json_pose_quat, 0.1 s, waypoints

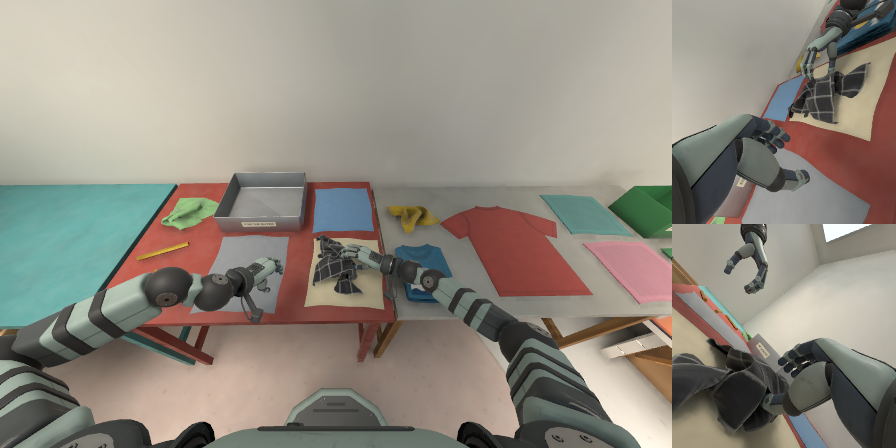R 541 -42 858, 30 67 -68, 27 62 73, 44, tips 12 11 105, 18 68 105, 3 68 105, -11 68 102. L 434 175 930, 17 -6 -98, -88 45 -17, 44, tips 12 -11 105, 17 -68 106, 3 -68 105, -10 -69 102. Base. Head 0 48. Camera 133 0 1501, 67 0 -75, 0 -100 0
{"right": {"position": [0.541, -0.042, 0.858], "rotation": [0.084, 0.189, 0.896, 0.392], "gripper": 0.044, "thumb": [0.012, 0.011, 0.105], "index": [0.018, 0.068, 0.105], "middle": [0.003, 0.068, 0.105], "ring": [-0.011, 0.068, 0.102]}, "left": {"position": [0.434, 0.175, 0.930], "rotation": [0.055, -0.521, 0.849, -0.068], "gripper": 0.044, "thumb": [0.012, -0.011, 0.105], "index": [0.017, -0.068, 0.106], "middle": [0.003, -0.068, 0.105], "ring": [-0.010, -0.069, 0.102]}, "base": [0.000, 0.000, 0.000], "head": [0.000, 0.838]}

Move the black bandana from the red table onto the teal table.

{"right": {"position": [0.543, -0.034, 0.854], "rotation": [0.086, 0.194, 0.896, 0.391]}, "left": {"position": [0.434, 0.174, 0.930], "rotation": [0.052, -0.516, 0.852, -0.068], "thumb": [0.013, -0.011, 0.105]}, "head": [-0.007, 0.837]}
